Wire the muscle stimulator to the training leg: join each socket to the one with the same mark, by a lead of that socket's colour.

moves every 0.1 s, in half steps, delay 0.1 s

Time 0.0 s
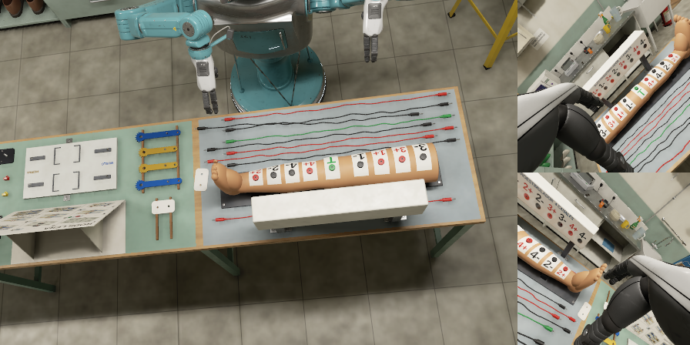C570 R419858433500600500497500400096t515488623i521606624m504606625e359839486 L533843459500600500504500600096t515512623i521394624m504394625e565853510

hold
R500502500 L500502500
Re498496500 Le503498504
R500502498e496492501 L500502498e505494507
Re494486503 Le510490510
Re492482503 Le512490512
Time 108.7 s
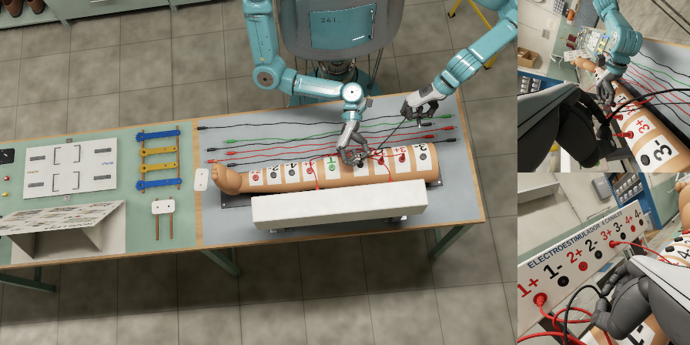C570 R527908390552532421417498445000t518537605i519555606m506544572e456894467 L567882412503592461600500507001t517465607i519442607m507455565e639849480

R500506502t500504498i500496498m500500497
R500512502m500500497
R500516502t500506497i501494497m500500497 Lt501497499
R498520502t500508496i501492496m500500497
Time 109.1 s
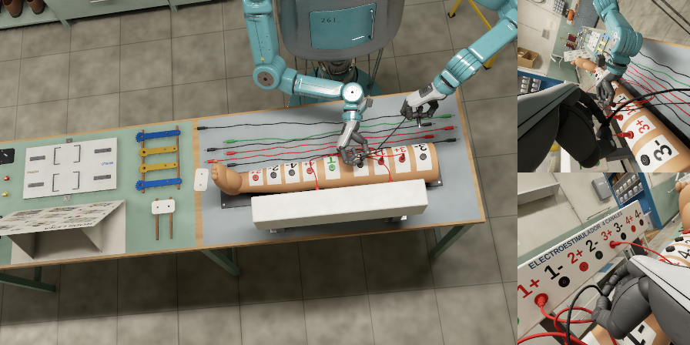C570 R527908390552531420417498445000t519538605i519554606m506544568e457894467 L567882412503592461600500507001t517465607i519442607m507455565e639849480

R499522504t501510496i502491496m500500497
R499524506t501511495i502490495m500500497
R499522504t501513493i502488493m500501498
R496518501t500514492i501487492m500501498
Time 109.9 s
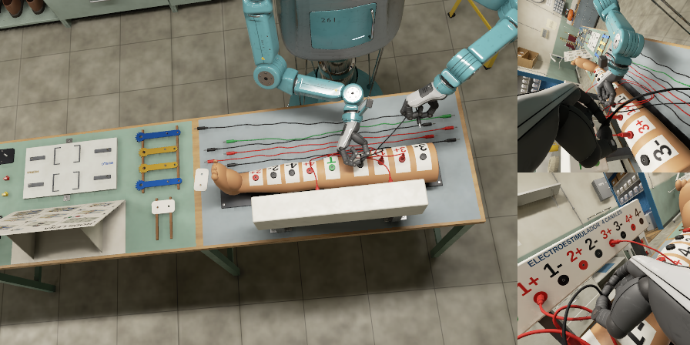C570 R527909390552530420417497444000t519539605i519554606m506545563e457894468 L567882413503592461600500507001t518465607i519443607m507455565e639849480

R502504500t500508496i502493496m500500502
R502502498t499498500i500503500m500499504
Rt499491503i499510501m500499509e499496494
R500500500t499489502i498511501m500500508
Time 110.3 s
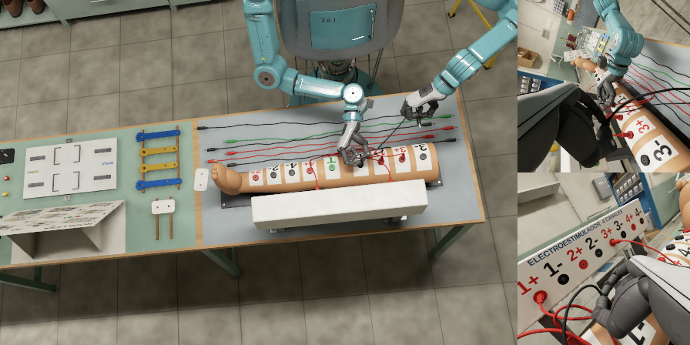C570 R527910389552532421417498445000t519538605i520556607m506544565e457894467 L567882412503592461600500507001t518465607i519443607m507455565e639849480

Rt499489502i498510501m500500506
R495498509t499495500i499504500m500500504
R487496521t499499500i499500500
R479492530t500501499
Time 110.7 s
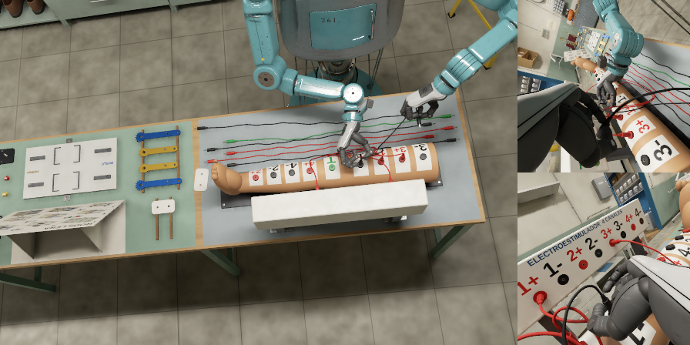C570 R527909390552532421417498445013t518527607i518567608m506544573e457894467 L567882412503592461600500507001t518465607i519443607m507455565e639849480

R472486537500500502500i500499500
R459474542504496509500e447502511
R443464545507492517500t500501500e426494505
R423466544510490525500e410488508
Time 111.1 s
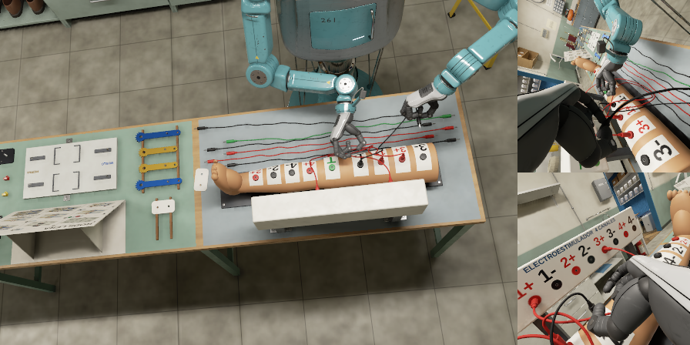C570 R519905399552535422418495443012t517528606i517566608m506544574e444895470 L567882412503592461600500507001t518465607i519443607m507455565e639849480

R408476545513488528500t500502500i500498500e399480512 L498500498
R399490540515488530500i500498499e391470515 L493500493
R396502535516486532500t500504499i500496499m500500498e389458518 L485500486
R398514530514486532500t500499500i500499500m500500501e392448521 L480500481
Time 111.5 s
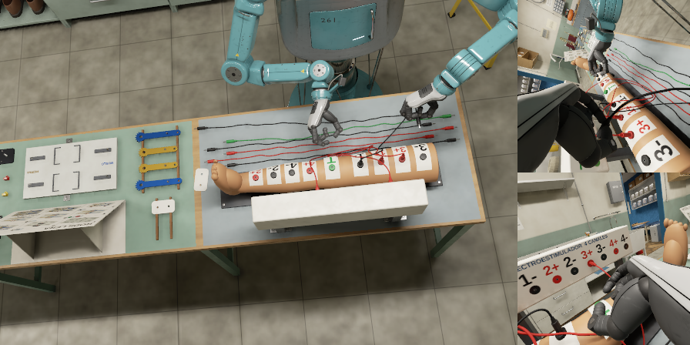C570 R502902407550551430424486436010t518529606i518565608m506544574e428891472 L567882412503592461600500506001t518465607i519443607m507455565e639849479

R397522526514486532500t500502499i500498499m500500499e397440524 L476498480
R399528526516488532500t500500501i500500501m500500501e403434527 L472498479
R401530524515488530500t500501500i500498500e412428530 L469498475
R401532524515488530500i500501501e420422532 L466498471
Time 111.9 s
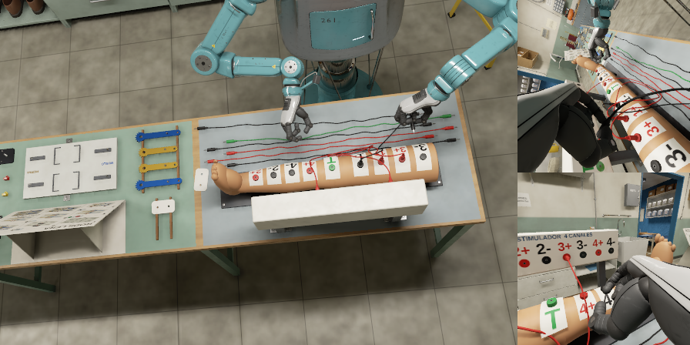C570 R480906414542569441436477427007t518531606i518563607m506543573e405879478 L562882408503592461600500507001t518465607i519443607m507455565e635851473

R401534524517486529500 L464498470
R401532524517486529500t500499500i500501500 L464498470
R401532526518488531500 L465498472
R403530527518488531500 L465496472
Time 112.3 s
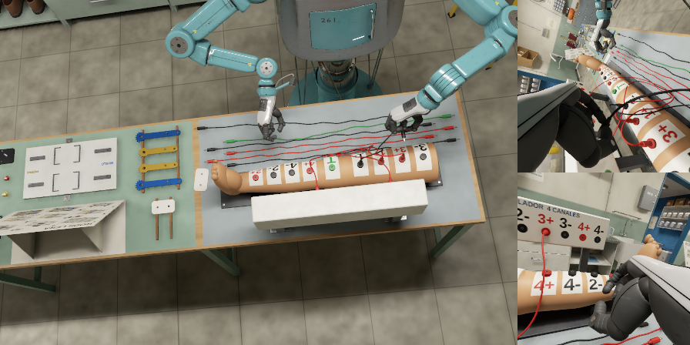C570 R458914419531583454449473418007t517531606i518564608m506543574e390861485 L554881401503592462600500507001t518465607i519443607m507455565e628852465

R403528527518486531500 L463496472
R404526529518486531500 L462498470
R406526531518486531500 L464498470
R408524533518488531500 L466498469
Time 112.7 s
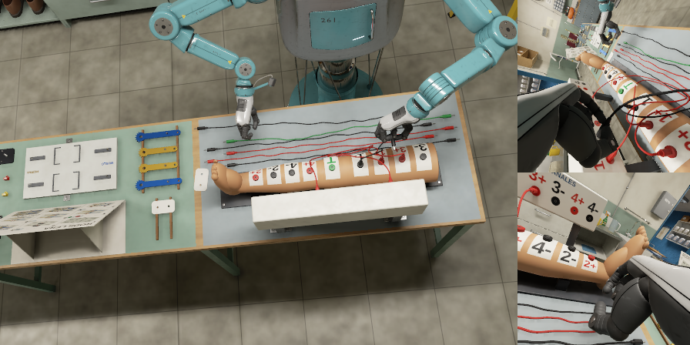C570 R434921427512594469466475410008t517530606i518563608m506543574e381842493 L546881394503592462600499506001t518465607i519443607m507455565e619852457

R410522532518488531500 L466500469
R415522533520486531500 L468500467
R417522533520486531500 L468500467
R416522531518488531500 L472500466
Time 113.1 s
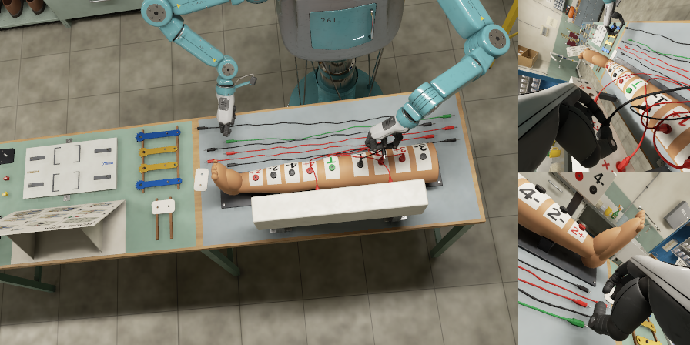C570 R417926433494598481479480404008t517530606i518563608m506543574e380834496 L539881388503592462600500507001t518465607i519443607m507455565e613852452

R420524530518488531500 L476502468
R424526532518486531500 L481502471
R430526529518486531500 L485504474
R441528525518488531500 L492506475
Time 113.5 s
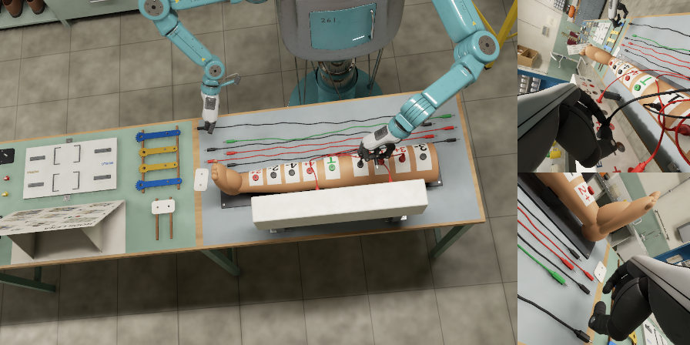C570 R399931440473596492492489401008t517530606i518563608m506543574e379829497 L534881381503592461600499506001t518465607i519443607m507455566e605851448

R456530518517488529500 L496506478
R475520508511492518500
L499500496
R500500500500500502500
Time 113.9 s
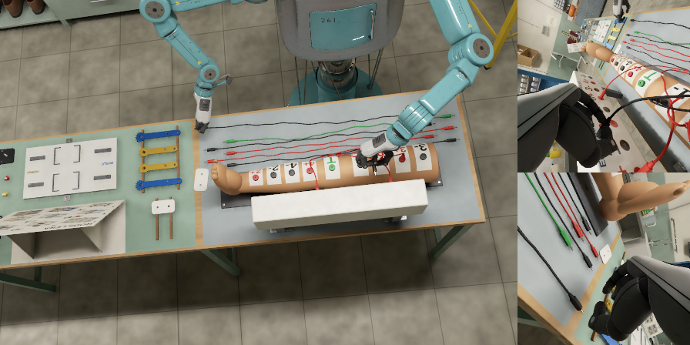C570 R388936444455589499502500400008t517530606i518563608m506543574e379831497 L533882377503592461600500507001t518465607i519443607m507455566e602851446

hold
hold
hold
hold
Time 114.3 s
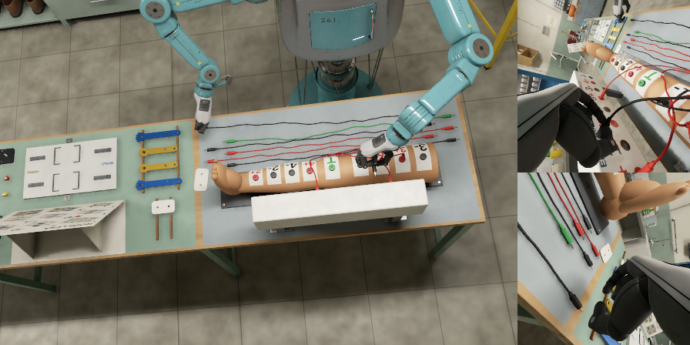C570 R388936444455589499502500400008t517530606i518563608m506543574e379832497 L533882377503592461600500507001t518465607i519443607m507455566e602851446

hold
hold
L502526498500500502500
L503554495
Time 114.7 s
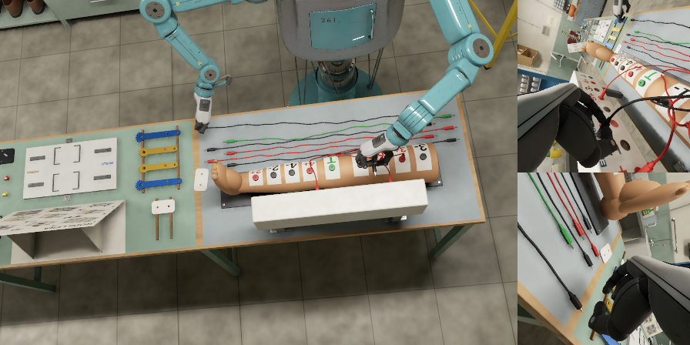C570 R388936444455589499502500400008t517530606i518563608m506543574e379832497 L533882377503592461600500506001t518465607i519443607m507455565e602851446

L505570495502502500500
L505568495
L503556495
L502542498500500502500
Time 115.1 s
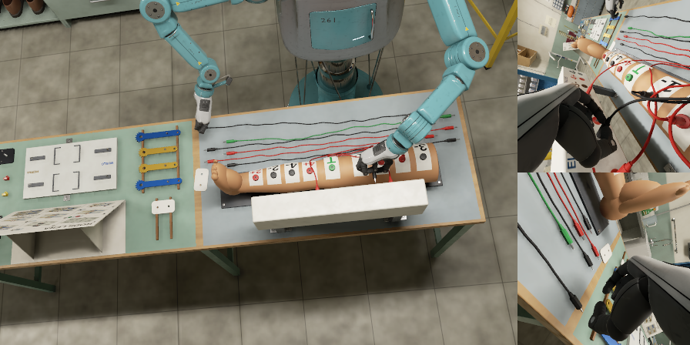C570 R388936444455589499502500400008t517530606i518563608m506543574e379832497 L534898376502593462600500506001t518465607i519443607m507455566e600858448

L502522500
hold
hold
hold
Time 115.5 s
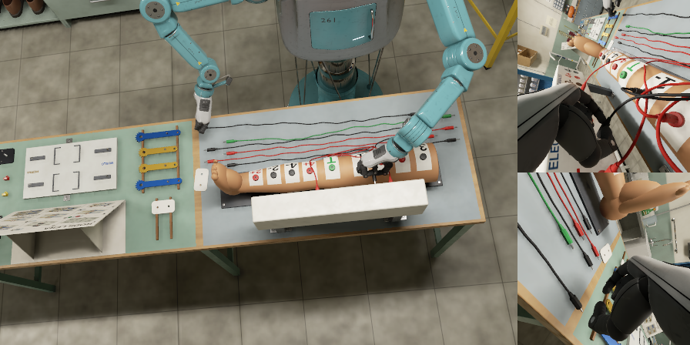C570 R388936444455589499502500400008t517530606i518563608m506543574e379832497 L534901376501593462600501506001t518465607i519443607m507455566e600859449

hold
hold
hold
hold
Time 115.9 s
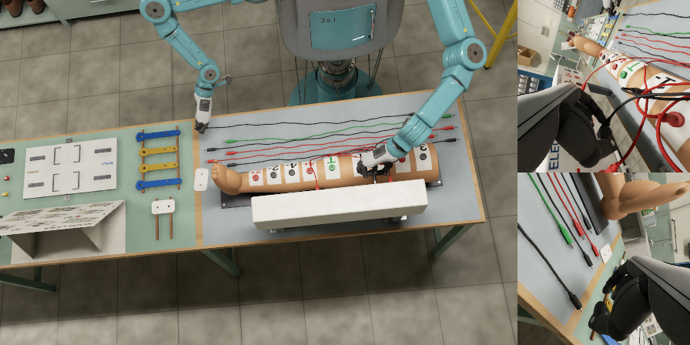C570 R388936444455589499502500400008t517530606i518563608m506543574e379832497 L534900376501593462600501506001t518465607i519443607m507455566e600859449

L500500498
L497504492498502498500
L494506487495504497500
L494506487
L496504489
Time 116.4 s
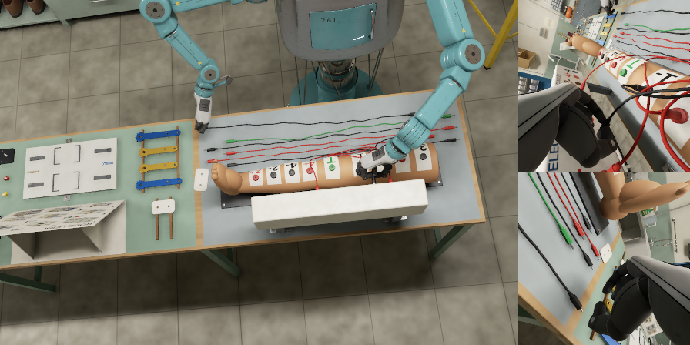C570 R388936444455589499502500400008t517530606i518563608m506543574e379832497 L533901374502592460600499504001t518465607i519443607m507455566e598859448

L496504489
L496504489
L498502490
L503498491
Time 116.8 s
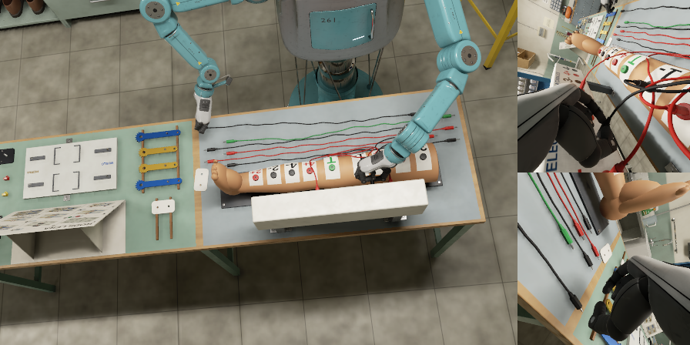C570 R388936444455589499502500400008t517530606i518563608m506543574e379832497 L532902372502592461600499504001t518465607i519443607m507455566e596859447

L503498493
Lt500497498i500503499
R500500500 Lt500496498i500504499
Lt500495498i500504498m500500499
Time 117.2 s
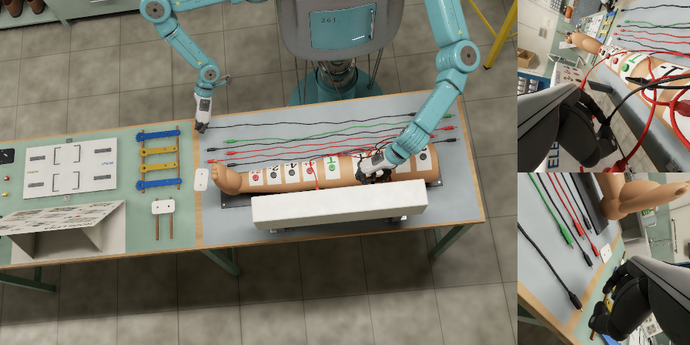C570 R388936444455589499502500400008t517530606i518563608m506543574e379832497 L533902371502592460600499504001t518465606i519442607m507455566e595858447

Lt500495498i501505498m500500498
Lt500494497i501506497
Lm500500498
hold
Lt501486493i503513493m500500501
L502500498t502478486i504520486
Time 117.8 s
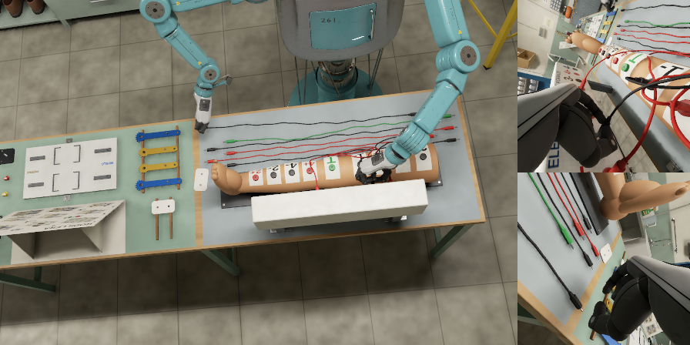C570 R388936444455589499502500400008t517530606i518563608m506543574e379832497 L533902371502592460600499504001t518465606i518442608m507455563e595858447

Lt503475483i506523483m500500501
Lt503475482i506523482m500500499
L501500496
L503500493
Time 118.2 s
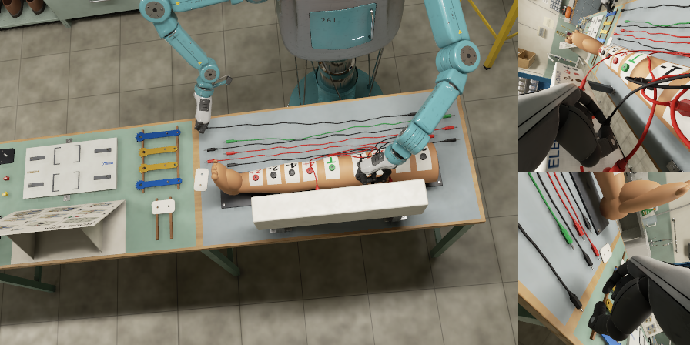C570 R388936444455589499502500400008t517530606i518563608m506543574e379832497 L533902371502592460600499504000t519464607i518443608m507455564e595858447

L505500491
L506500487
L507500482
L509500480
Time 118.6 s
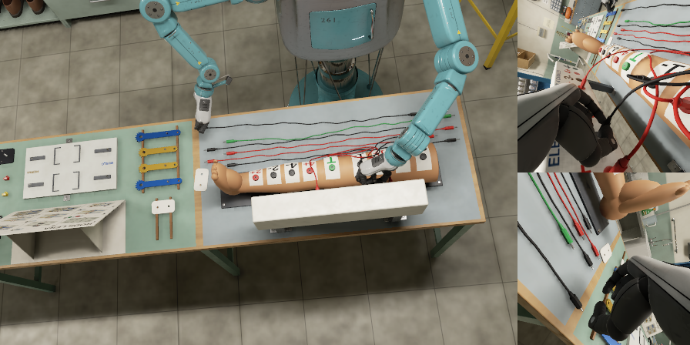C570 R388936444455589499502500400008t517530606i518563608m506543574e379832497 L533902369502592461600500503000t519464607i518443608m507455563e593858446

L510498478
L510496478498498500500
L508496478t501478485i506524481
hold
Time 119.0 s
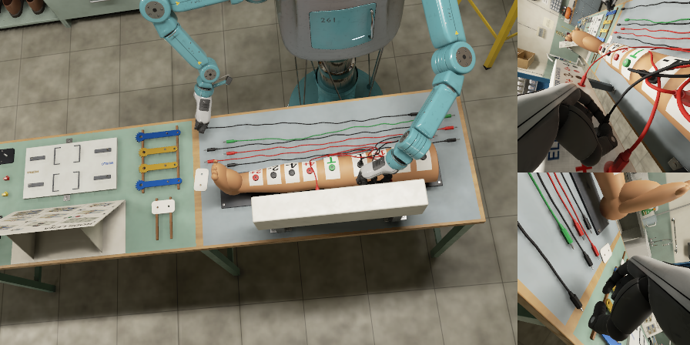C570 R388936445455589499502500400008t517530606i518563608m506543574e379832497 L533903368502592461600499503000t520462605i518442608m507455563e591857445

L509494480t501477484i505523482
hold
hold
L507494482t500478485i504523483
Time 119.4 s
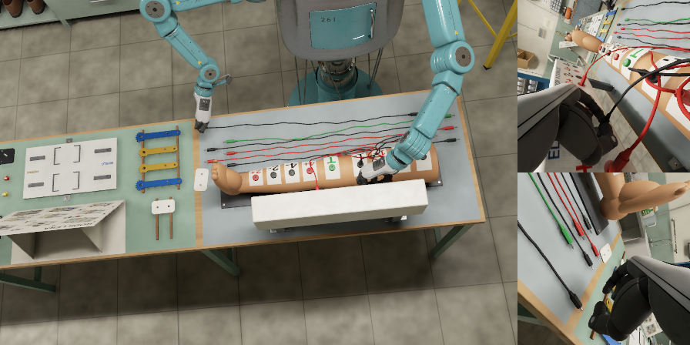C570 R388936445455589499502500400008t517530606i518563608m506543574e379832497 L533903367502592461600499503000t521462605i519442608m507455563e591857445

L504498489t500489494i502512493
L503500495t500501500i500501500e510496500
L502502498i499499500
L502504500t499502500i497499500
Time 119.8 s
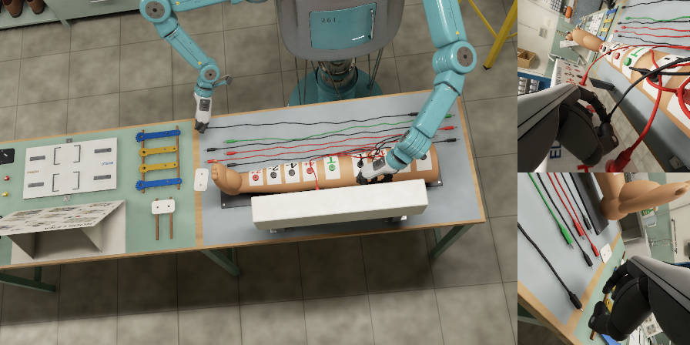C570 R388936444455589499502500400008t517530606i518563608m506543574e379832497 L533902367502592460600500504000t522463605i521441608m507455563e592857445

Li499498499
L502500502t500504502i499497500
L500492502t498508501i499493500m500501505
L501480504t497507501i498494500m500502507
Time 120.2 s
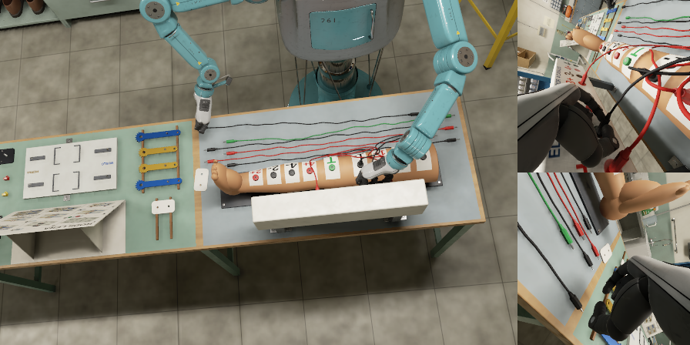C570 R388936444455589499502500400008t517530606i518563608m506543574e379832497 L534902367502592460600499504004t521466606i519438608m507455563e593857445

L499464508t497504500i498497499m500501508
L499456518500498500500i499500499m500500506
L504462544500488500500m500499504
L509476572500476498500i500501500
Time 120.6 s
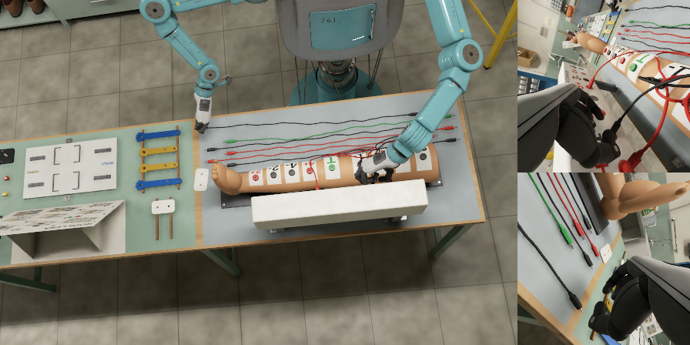C570 R388936444455589499502500400008t517530606i518563608m506543574e379832497 L534894372504592460600499508011t518472606i517434607m507457573e599855447

L514492593500468498500m500500502
L518502600498462500500t500498500i500502500
L518512600500462500500t500495498i501504498m499500500
L519514598500462498500t500498500i500502500m499500500
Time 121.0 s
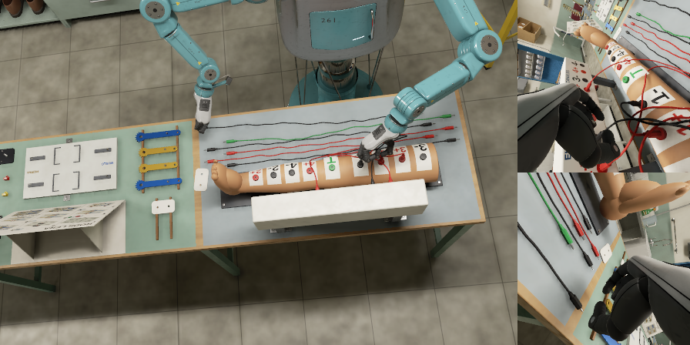C570 R388936444455589499502500400008t517530606i518563608m506543574e379832497 L537894390514591461595498530010t518471606i518435608m507457574e610858454

L521520594500462498500t500495498i501505498m500500499
L522524590500460498500t500501501i500500501m500500501
L525530585500460498500t500497499i500504499m500500499
L528534578500460498500t500503501i500498501m500500501
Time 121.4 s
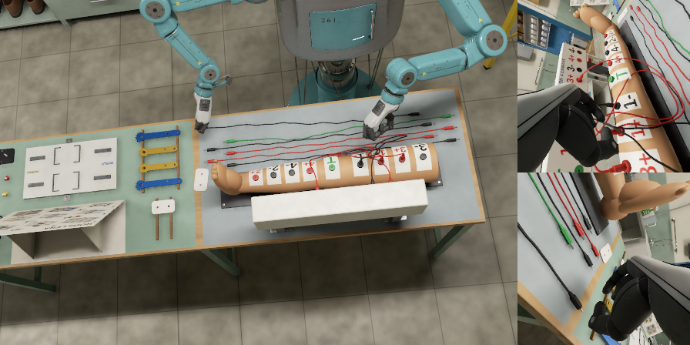C570 R388936444455589499502500400008t517530606i518563608m506543574e379832497 L543898410526590465583497555005t518467605i518438607m506457574e617865462

L529540572500462498500i500498501
L533546569500462498500
L538550564500462498500
L541552562500460498500
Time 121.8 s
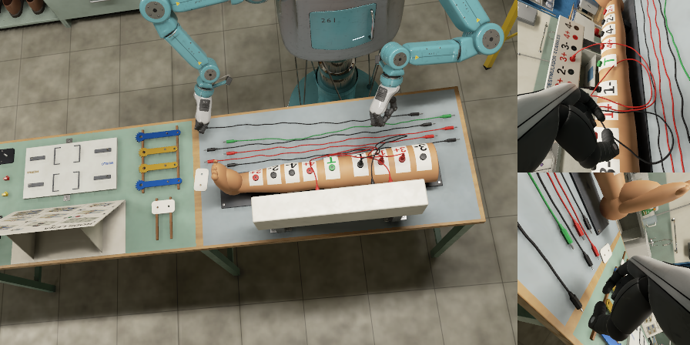C570 R388936444455589499502500400008t517530606i518563608m506543574e379832497 L551908427536590475561497579008t518470606i518437608m506457574e619875474

L545554557498460498500e508528547
L550556552498462498500
L555558547500462498500
L560558542500462500500
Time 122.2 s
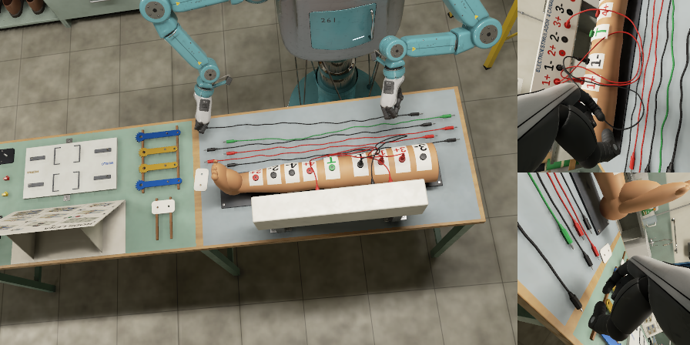C570 R388936444455589499502500400008t517530606i518563608m506543574e379832497 L562920439543589485536498593008t518470606i518437608m506457574e621881485

L563556536498462500500
L564556527498462500500
L554554517498462500500
L542548509498466500500e499508516
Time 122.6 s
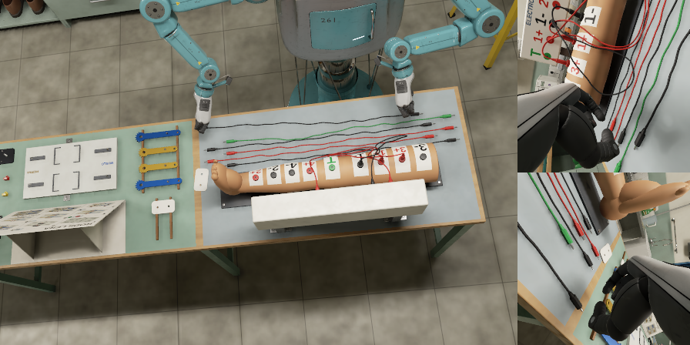C570 R388936444455589499502500400008t517530606i518563608m506543574e379832497 L573931445545589495512499599008t518470606i518436608m506457574e625882493

L523530504500478498500e497504505
Le498502500
L500502500500500500500
L500500500
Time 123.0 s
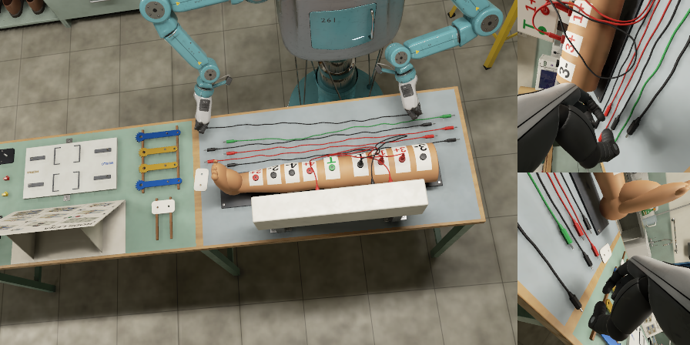C570 R388936444455589499502500400008t517530606i518563608m506543574e379832497 L578936446546589501499500600008t518470606i518436608m506457574e624883495

hold
hold
hold
L498500500
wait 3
R498512500 L500516500
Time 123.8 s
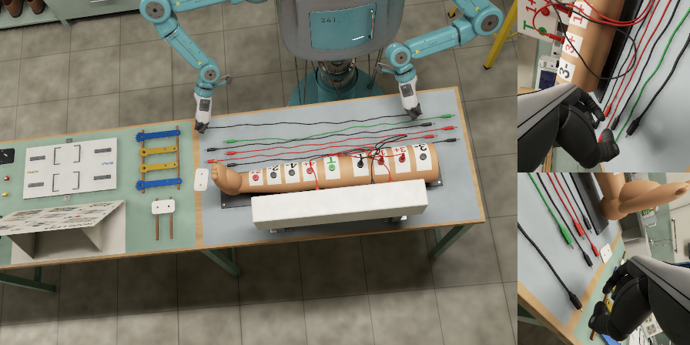C570 R388936444455589499502500400008t517530606i518563608m506543574e379832497 L578936446545589500499500600008t518470606i518436608m506457574e624883495

R498526500 L498534500
R498532500 L498544500
R498532500 L500544498
R498532500500498500500 L500540498
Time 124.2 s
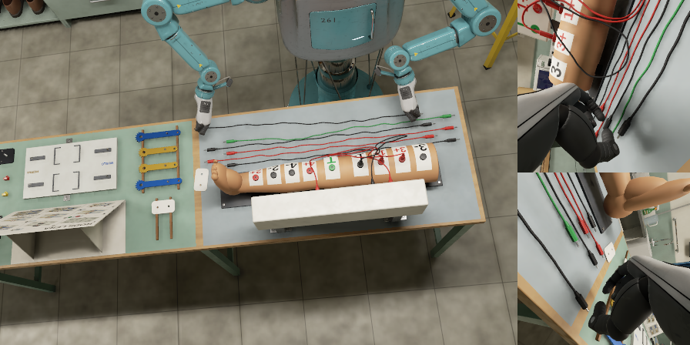C570 R388941444455589499502500400008t517530606i518563608m506543574e380837496 L577943446546589500499500600008t518470606i518436608m506457574e622885497

R498530500 L500534500
R500530500 L501522504
R500528500 L500512510
R500522500 L499506516
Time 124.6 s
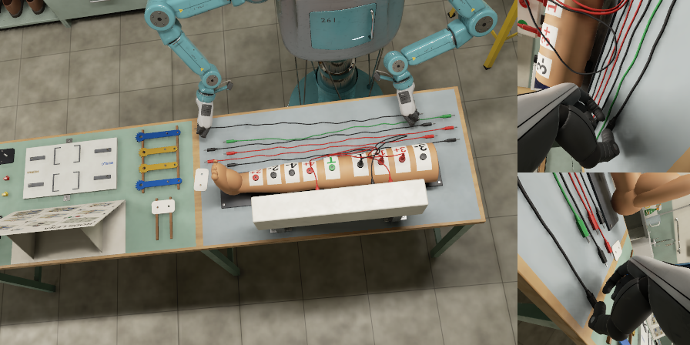C570 R388947444455589499502500400008t517530606i518563608m506543574e381841495 L577949447546589500499500600008t518470606i518436608m506457574e621886498

R500516500 L500504520
R500510500 L502504522
R500508500 L502504520
R500508500 L500508510
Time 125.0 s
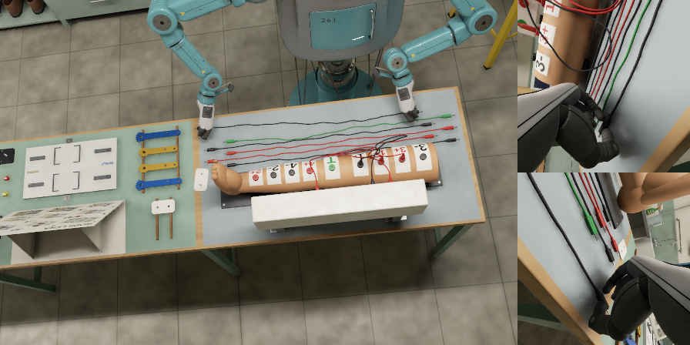C570 R388951444455589499502500400008t517530606i518563608m506543574e381844495 L577950451545589500500500600008t518470606i518436608m506457574e622886500

R500506500 L500512502
R500506502
L500504500
Li499500501
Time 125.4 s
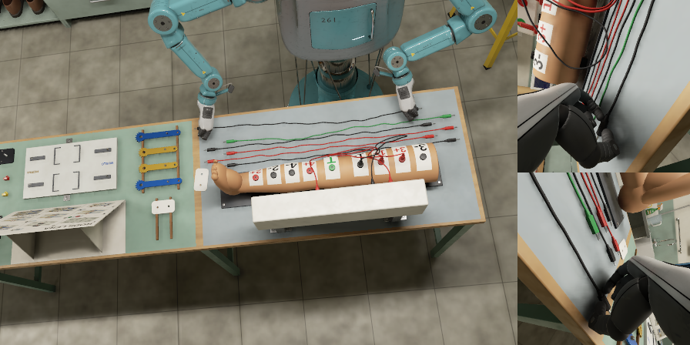C570 R387951444455589499502500400008t517530606i518563607m506543574e381845495 L577951452545589500500500600008t518470606i518437607m506457574e622886501

Rt500502501i500498501 Lt500498501i500502501
Rt500505501i500496501 Lt500495501i500504501
hold
Ri501496501 Li500505500
Ri501496501 Lt500498500i500505500
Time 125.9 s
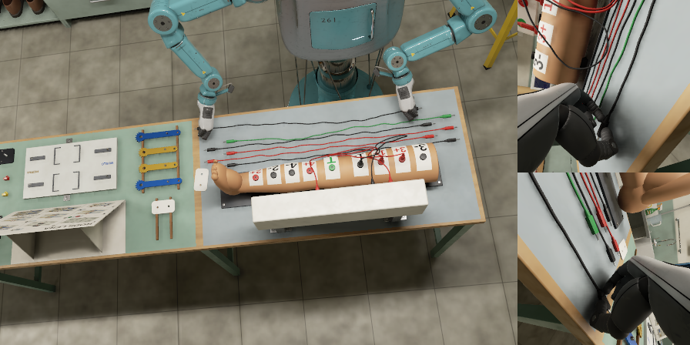C570 R387951444455589498502499400003t517534606i518561607m506543574e381845495 L577951452545589500500501600003t517466607i518439608m506457574e622886501

Ri501495501
Rt501497499i499500500 Lt500502499i500501499
Rt501500498i500499499m500500499 Lt501499498i501502498m500500498
Rt501503497i500497498m500500497 Lt501497498i501504498m500500497
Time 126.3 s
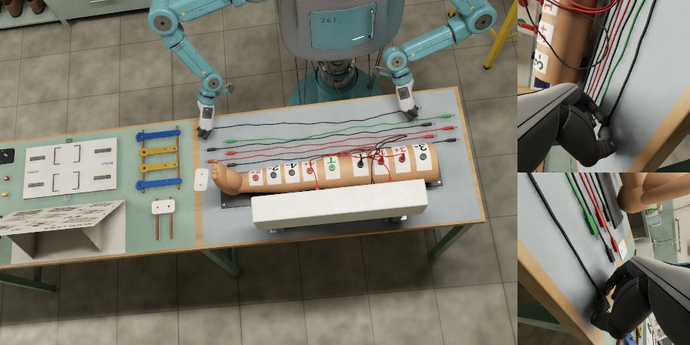C570 R387951444455589498502499400001t517534607i519558608m506543574e381845495 L577951451545589500499501600001t517466607i518442608m506457574e622886501

Rt501504498i501496498 Lt501496498m500500497
Rm500500497 Lt501496498i501504499m500500497
Rt500504499i500495499m500500497 Li501505499m500500497
Rm500500497 Lm500500497
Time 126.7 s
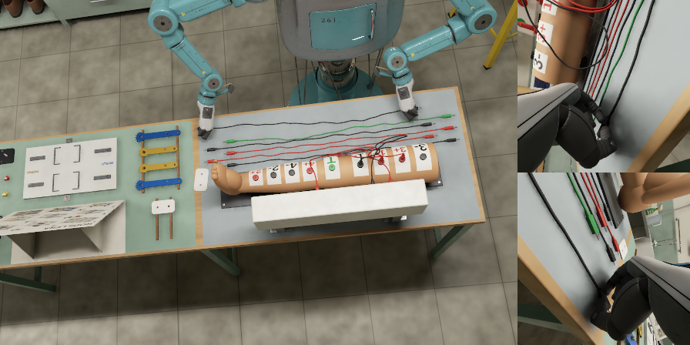C570 R387951444455589499502500400001t518535605i519558606m506544571e382845495 L577951452545589500499500600001t518465605i519442607m506457571e622886501

Ri501495499m500500497 Lt500495499m500500497
Rm500500497 Lt500495498m500500497
R501504504t501505498i501495498m500500497 L498502502
R503496504i501494498m500500497 L498496502t501494498i501506498m500500497e503496491
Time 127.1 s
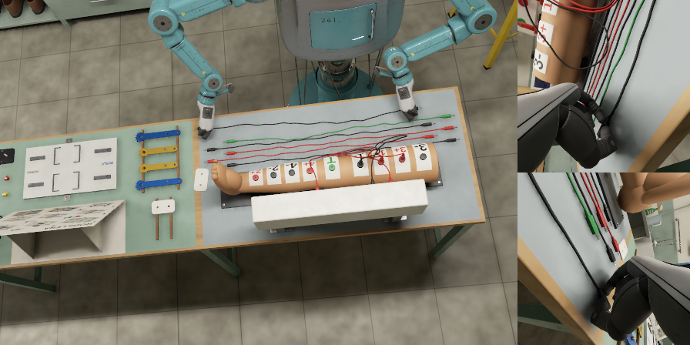C570 R387951444455589498502499400001t518535605i519558607m506544567e381845495 L577951452545589500499501600001t518465606i519443607m506457567e622886501

R503486504m500500497 L496486501m500500497
R502472500t500505498i501495498m500501498 L496472499t501495498i500505498
R508462499498502498500t500503499i501497499 L494462499500502500500t500497498i499503498m500499498
R519452493492508491500t500502499i500498499m500501500 L485454495500508500500t500497499i499502499m500499500
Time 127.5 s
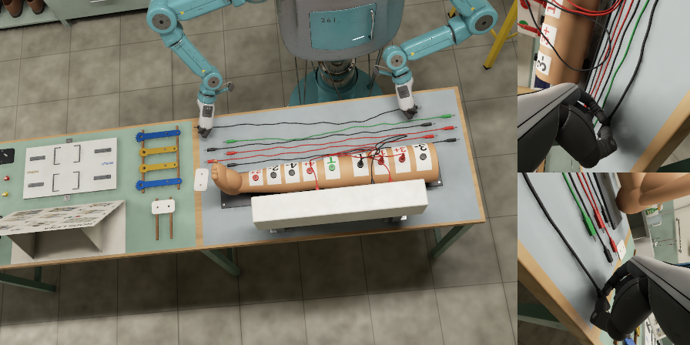C570 R388947444455589499502500400001t518535606i519557607m506544564e381841496 L576947452545589500500500600000t518465606i519443608m506457564e622885499

R532444488485514484500m500500501 L474448488500514502500m500499501
R540448483480518479500m500500502 L464442480498520502500m500500502
R541456480478520478500 L459440473498524502500
R541462479477522476500 L452440470498526502500
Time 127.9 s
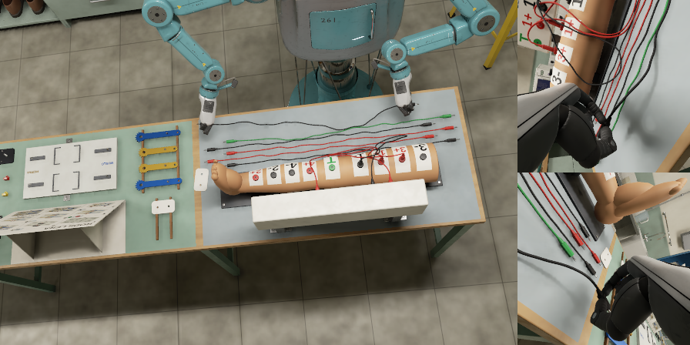C570 R394938442464593494493491401001t518535606i518557607m506544564e380835496 L572937449544590495509501600001t517465606i518443608m506456564e623884497

R543466478477520476500t500503499i500497499 L452442468499526504500e490492457
R542468476477520476500 L451444466499528504500
R541468477478520478500 L451446462499528504500
R541470479480520477500 L452446460496528503500
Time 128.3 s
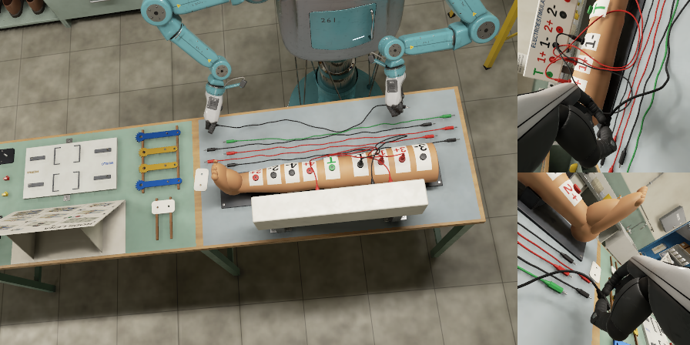C570 R405929436481596481472476407001t518535606i518557608m506545565e380835496 L560923441539591485531502595001t517465606i518443608m506456565e620883486

R543472478479520475500 L452448458496528503500
R542472476477520476500 L452450456499528504500
R542472476478520478500 L451454454499528504500
R543474478478520478500 L453454452499528504500
